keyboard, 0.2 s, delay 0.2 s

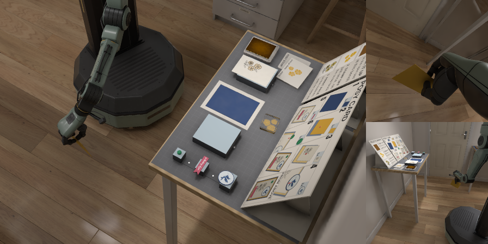R -444 1673 1002, -3 100 4, -85 0 -53, 0, tips 23 45 128, 26 61 130, 8 53 81, -13 50 72. Base. Camera 2079, 0 84 55, 100 -1 0

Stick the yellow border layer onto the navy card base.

> r11
